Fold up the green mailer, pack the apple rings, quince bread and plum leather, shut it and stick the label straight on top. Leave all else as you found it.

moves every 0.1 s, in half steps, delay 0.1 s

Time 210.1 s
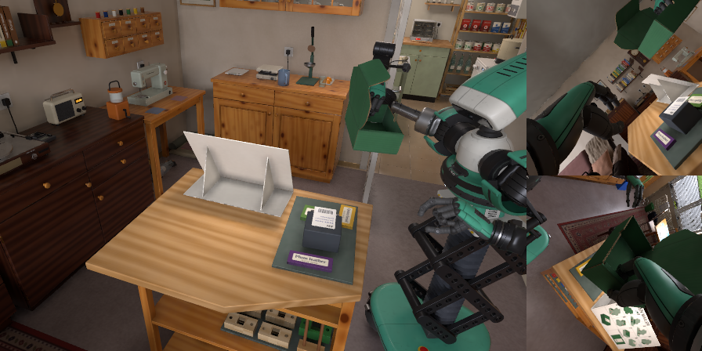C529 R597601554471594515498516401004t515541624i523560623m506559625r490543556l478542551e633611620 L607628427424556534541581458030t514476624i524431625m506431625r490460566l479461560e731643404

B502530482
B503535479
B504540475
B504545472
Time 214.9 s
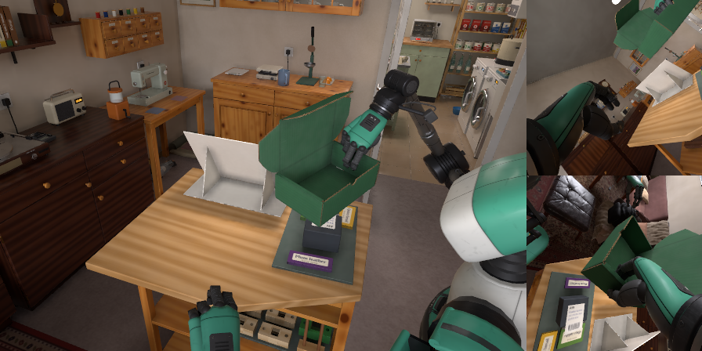C529 R563600451490594531431516430004t515541624i523560623m506559625r490543556l478542551e635612475 L482628353469556577501581441030t514476624i524431625m506431625r490460566l479461560e558643251

hold
hold
B504503499
B512510498
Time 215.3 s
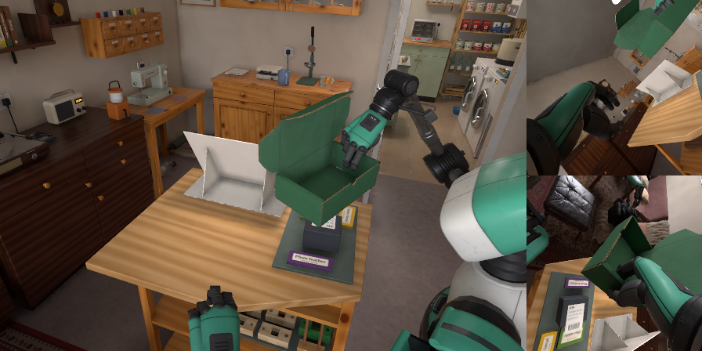C529 R563601452490594531431516430004t515541624i523560623m506559625r490543556l478542551e635612475 L482628353469556577501581441030t514476624i524431625m506431625r490460566l479461560e558643251

B522518496
B529524495
B535528494
B537529493
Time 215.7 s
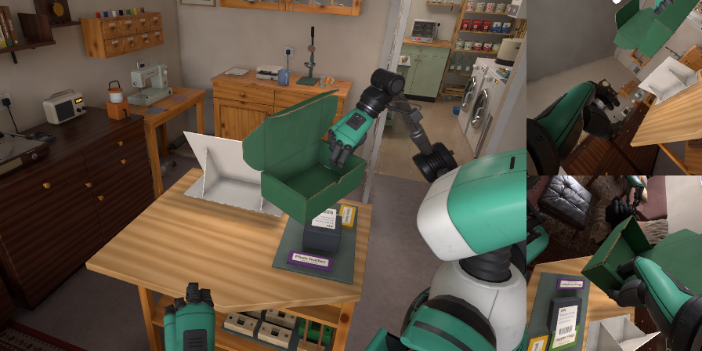C529 R552600453490594532430516430004t515541624i523560623m506559625r490543556l478542551e627612475 L470628355469556577500581441030t514476624i524431625m506431625r490460566l479461560e547643252

B536528493
B530524494
B523519496
B513511498
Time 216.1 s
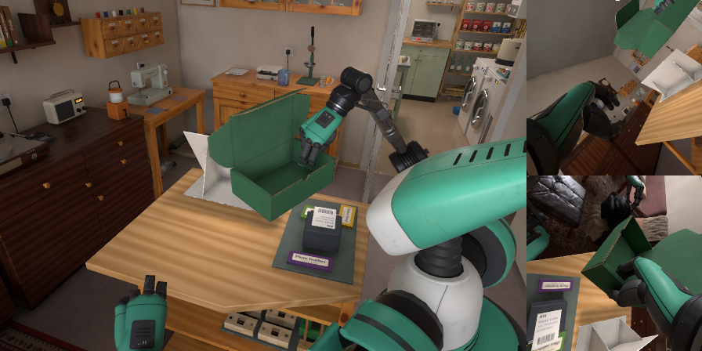C529 R535601455491594532429516432004t515541624i523560623m506559625r490543556l478542551e611612476 L452629359471556578499581441030t514476624i524431625m506431625r490460566l479461560e527643255

hold
hold
hold
hold
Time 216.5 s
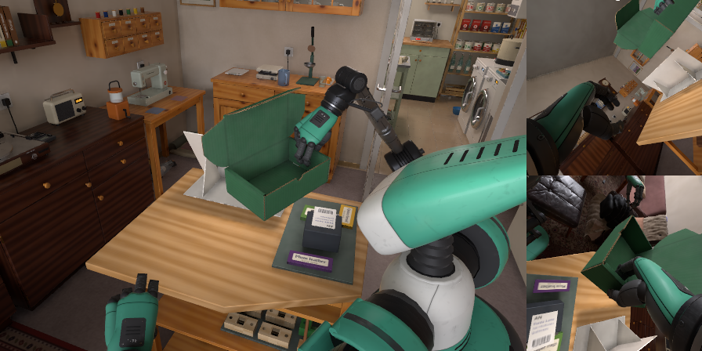C529 R534600455491594532428516432004t515541624i523560623m506559625r490543556l478542551e607612476 L450628359471556578499581441030t514476624i524431625m506431625r490460566l479461560e522643255

hold
hold
hold
hold
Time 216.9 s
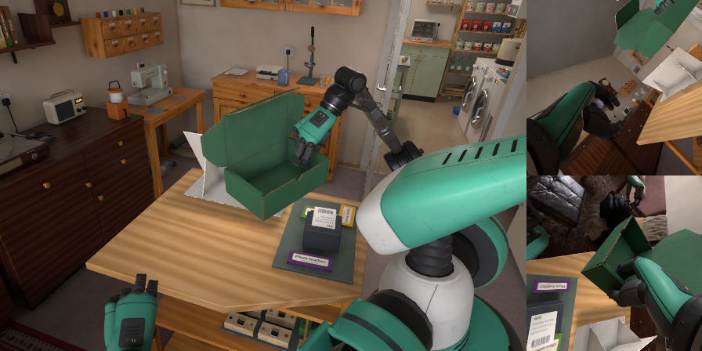C529 R533601455491594532429516432004t515541624i523560623m506559625r490543556l478542551e607612476 L449628359471556578499581441030t514476624i524431625m506431625r490460566l479461560e522643255

hold
hold
R493512502 L500504503499500499500
R486524506497498500500 L503506506497500497500
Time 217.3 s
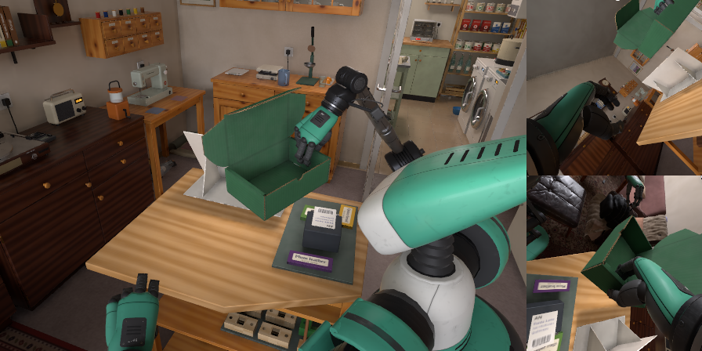C529 R533601455491594532429516432004t515541624i523560623m506559625r490543556l478542551e607612476 L450628359471556577499581441030t514476624i524431625m506431625r490460566l479461560e522643255

R474544514496496502500 L506510511493498496500
R461562521493494502500 L508516518490498493500
R453576524493492502500 L511520524484498491500
R450580524492490503500 L511522529481498488500
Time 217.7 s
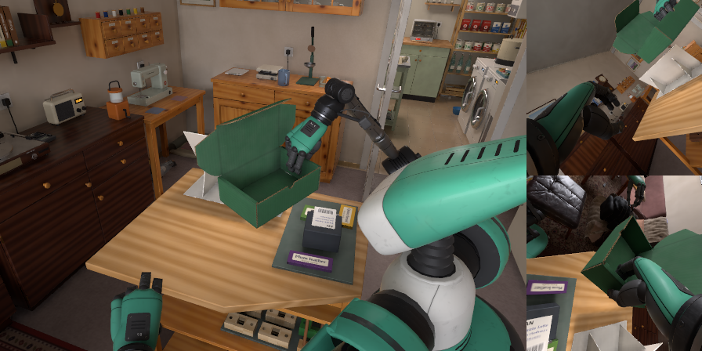C529 R527610458489595528431513429004t515541624i523560623m506559625r490543556l478542551e606616477 L451630361473561574503577437030t514476624i524431625m506431625r490460566l479461560e521640254

R448582526492492503500 L512524531480498487500
R450580524492492503500 L515524531480496487500
R450580524494492503500 L515524531480496487500
R450580524494492503500e484528496 L514526532480496487500
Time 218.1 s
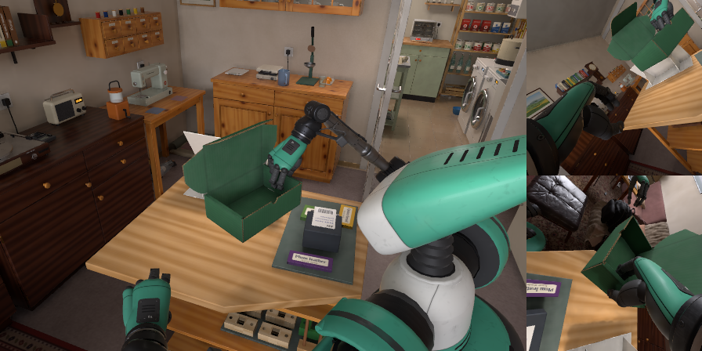C529 R516626463487597522435508424004t515541624i523560623m506559625r490543556l478542551e604625477 L454635367478574564511567426030t514476624i524431625m506431625r490460566l479461560e517629254

R451582526493492502500e483526495 L512526531480496487500
R454580523492492503500 L512526531480496489500
R460580520494492503500 L514526532480498489500e462462520
R464580518494494503500 L514526532480498487500e458474521
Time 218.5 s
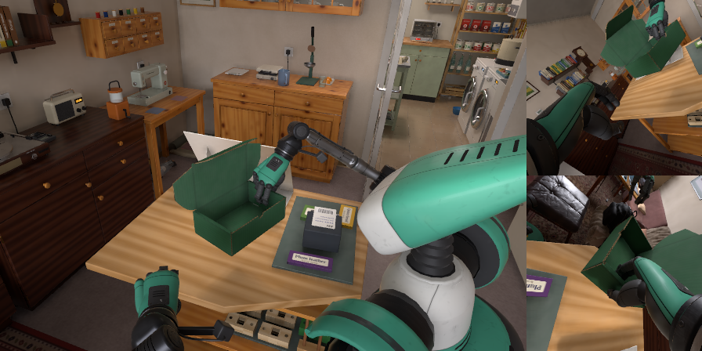C529 R506643468485597516440504420004t515541624i523560623m506559625r490543556l478542551e600632476 L457641374484584552518554418030t514476624i524431625m506431625r490460566l479461560e511617256

R469578515496496502500 L512524531480496487500
R476574511497496503500 L512524528480496487500
R486562506 L508520521483496489500e471460525
R494548503 L506516517488496492500e485430527
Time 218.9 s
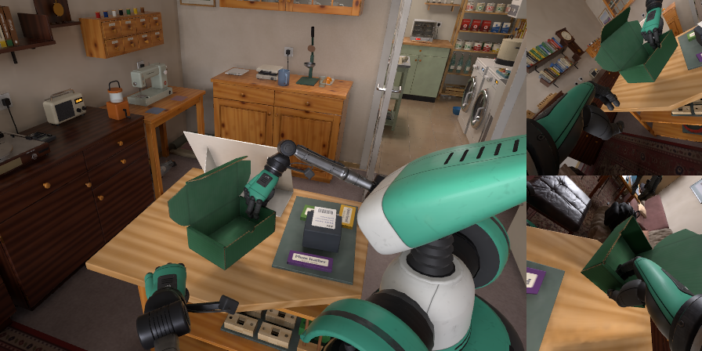C529 R500660471483598513442501418004t515541624i523560623m506559625r490543556l478542551e597640474 L459646380492592538525538411030t514476624i524431625m506431625r490460566l479461560e501611263

R497538503499500501500 L508514515490498493500e493416531
R499538501 L509514517490498493500e494420536
R497552500 L511520521486498492500e492412550
R499564499 L511524527483498489500e489408564
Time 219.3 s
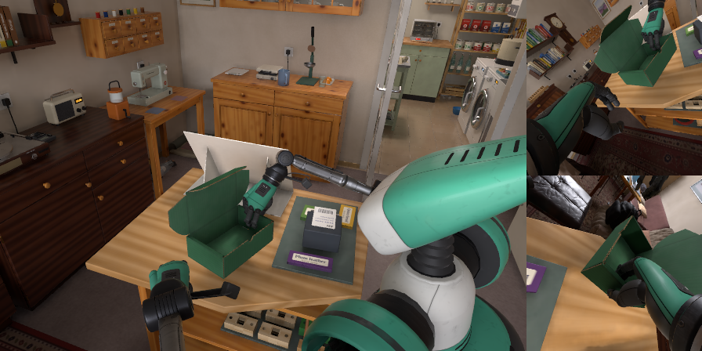C529 R499667471483598513442501418004t515541624i523560623m506559625r490543556l478542551e597642473 L461648383495595531528531409030t514476624i524431625m506431625r490460566l479461560e499598268

R500568500 L511522527486498489500e489422564
R503564500 L511520524487498491500e492446553
R501546501 L508514515491498495500e496466537
R500530500 L506510508496500496500e498480523
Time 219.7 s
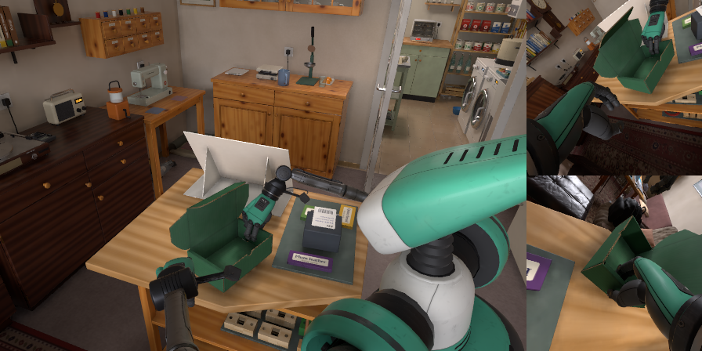C529 R499680471483598513442501418004t515541624i523560623m506559625r490543556l478542551e599647472 L463652388502598520531519407030t514476624i524431625m506431625r490460566l479461560e497582280

R500514497 L502504504499500499500e500490508
Le501496501
hold
hold
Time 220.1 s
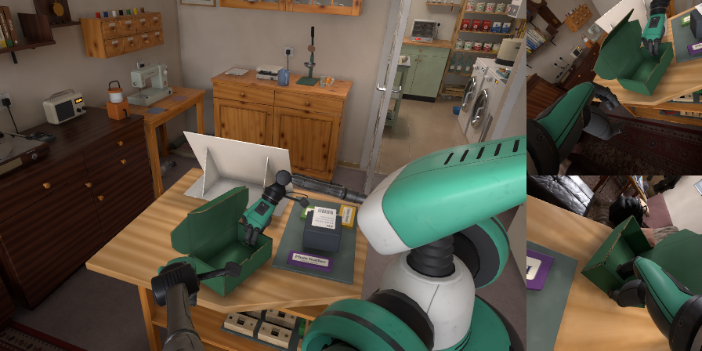C529 R499682471483598513442501418004t515541624i523560623m506559625r490543556l478542551e599649472 L464653388503598519531517406030t514476624i524431625m506431625r490460566l479461560e496579284

hold
hold
R499504501
R496506504
R492512506
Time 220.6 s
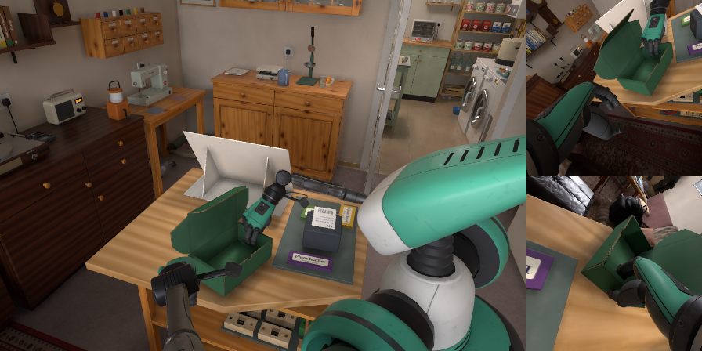C529 R499683471483598513442501418004t515541624i523560623m506559625r490543556l478542551e599649472 L464653388503598519531517407030t514476624i524431625m506431625r490460566l479461560e496579284

R489518506
R492522503
R496520502
R499516501
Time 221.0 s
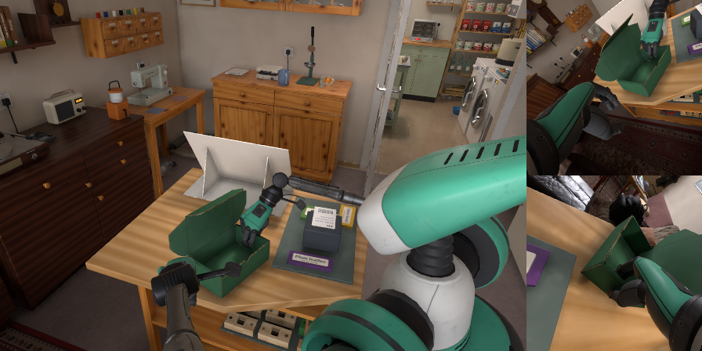C529 R497686472483598513443501418004t515541624i523560623m506559625r490543555l478542551e597650471 L464653388503598519531517407030t514476624i524431625m506431625r490460566l479461560e496579284

R500518500
R500520500
hold
hold
R499504501500500500500
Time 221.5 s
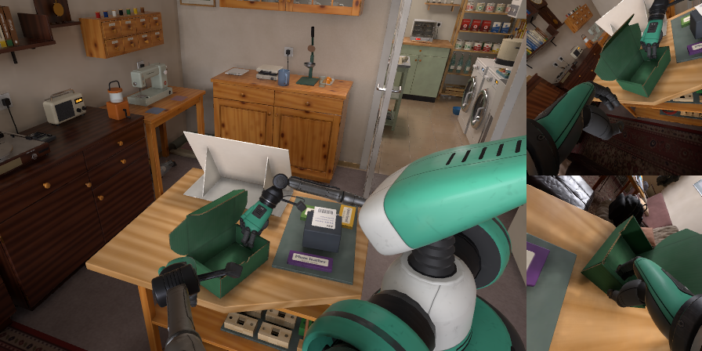C529 R497686472482597513442500418004t515540624i523559623m506559624r490544555l478542551e597650471 L464653388503598519531517407030t514476624i524431625m506431625r490460566l479461560e496579284

hold
hold
hold
hold
R500502500
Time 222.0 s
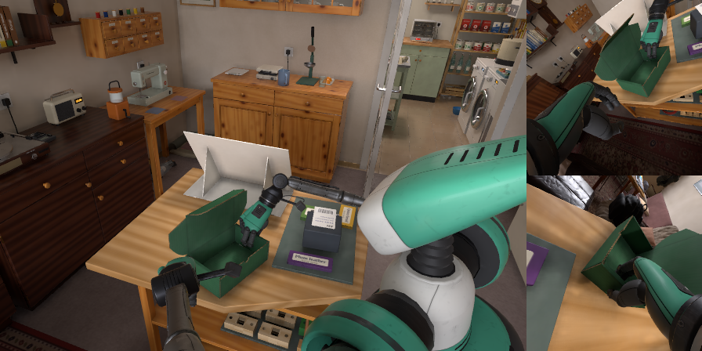C529 R497686472482597513442500418004t515541624i523559623m506559625r490543555l478542551e597650471 L464653388503598519531517407030t514476624i524431625m506431625r490460566l479461560e496580284

L500502500
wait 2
Rt502521491i498487495m500490495
Rt501508497i499495498m500496498
Rt500499500i500501500m500501500
Rt500499500i500501500
Rt500499500i500502500m500502500
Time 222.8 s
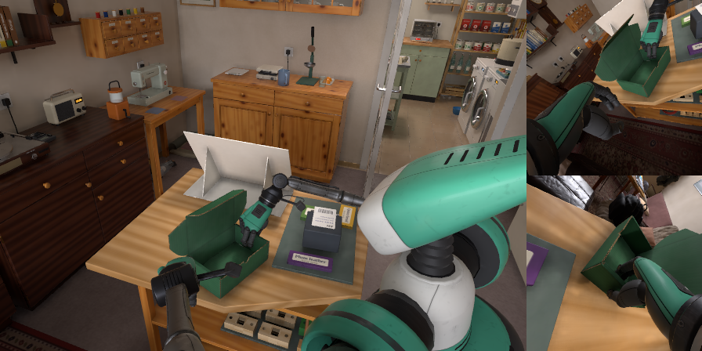C529 R497686472482597513442500418007t515539624i523561624m506560625r490543556l478542551e597650471 L464653388503598519531517407030t514476624i524431625m506431625r490460566l479461560e496580283

Rt500499500i500502500m500502500
Rt500494500i500506500m500505500r500500501l500500501
Rt500486499i500510501m500507500r500499502l501498503
Rt500488499i500508501m500505500r500497508l501497505
